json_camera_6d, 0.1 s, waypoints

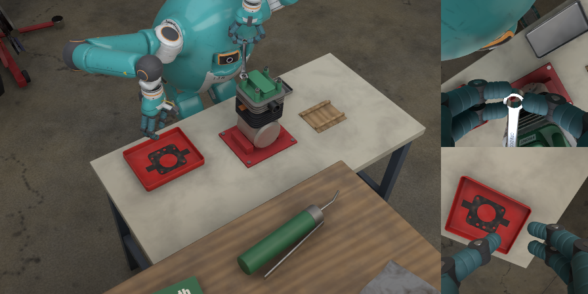R -189 -53 1516, -1 66 75, -46 66 -59, 28, tips 0 -23 145, 12 22 147, -12 22 147. L 82 -356 1729, -11 62 78, 99 10 6, 10, tips 0 15 129, 12 -11 131, -12 -13 131. Base. Camera 1374, -1 -66 -75
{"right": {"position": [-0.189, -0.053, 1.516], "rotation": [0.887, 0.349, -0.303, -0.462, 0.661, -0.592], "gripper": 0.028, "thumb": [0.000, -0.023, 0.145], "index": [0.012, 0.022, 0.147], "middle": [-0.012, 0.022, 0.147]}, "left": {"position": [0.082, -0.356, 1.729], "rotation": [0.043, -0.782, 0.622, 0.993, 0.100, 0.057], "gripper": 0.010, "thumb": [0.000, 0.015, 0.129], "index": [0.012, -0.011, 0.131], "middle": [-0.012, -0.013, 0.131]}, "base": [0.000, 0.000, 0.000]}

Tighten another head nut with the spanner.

{"right": {"position": [-0.189, -0.053, 1.516], "rotation": [0.887, 0.350, -0.303, -0.462, 0.660, -0.592], "gripper": 0.028, "thumb": [0.000, -0.023, 0.145], "index": [0.012, 0.021, 0.147], "middle": [-0.012, 0.022, 0.147]}, "left": {"position": [0.108, -0.354, 1.727], "rotation": [0.207, -0.765, 0.610, 0.974, 0.219, -0.057], "gripper": 0.000, "thumb": [0.000, 0.003, 0.122], "index": [0.012, -0.001, 0.125], "middle": [-0.012, 0.000, 0.123]}, "base": [0.000, 0.000, 0.000]}
